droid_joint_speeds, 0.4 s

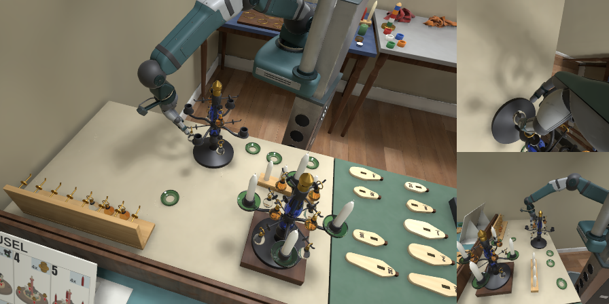R joints -73 59 62 81 94, 194 545 116, -65 -7 -76, 68 -51 -53, 24, tips 15 20 124, 15 74 125, 7 43 74. Torso joints 651. Base. Camera -257 1099 785, 30 -61 -73, -85 -52 8

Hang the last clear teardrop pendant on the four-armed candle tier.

[0.08, -0.36, 0.61, -0.62, 0.52, 0.76, 0.000, 0.000, 0.000, 0.000, 0.000, 0.000, 0.000, 0.000, 0.000, 0.000, 0.000, 0.000, 0.000]
